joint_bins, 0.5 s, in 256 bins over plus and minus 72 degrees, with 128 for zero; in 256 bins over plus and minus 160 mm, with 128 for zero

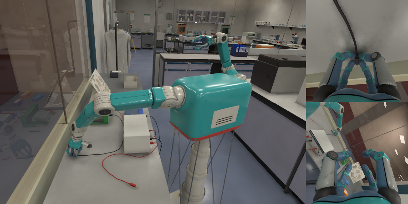R joints 71 52 0 115 114 -71 77, 338 -123 652, 13 97 -21, 95 -6 32, 39, tips 0 -27 123, 26 0 123, 0 26 123, -26 0 123. L joints 34 89 -85 69 100 -28 -2, 324 742 15, 19 24 -95, -97 -10 -22, 16, tips 0 14 122, 14 0 123, 0 -15 124, -15 0 124. Torso joints 563. Base. Camera -724 785 813, 79 -45 -41, -47 -88 5

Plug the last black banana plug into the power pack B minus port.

128 128 128 128 128 128 128 81 128 128 128 128 128 128 128 128 128 128 128 128 128 128 128 128 128 128 128 0 128 116 123 112 128 119 128 141 120 142 128 118 128 128 128 128
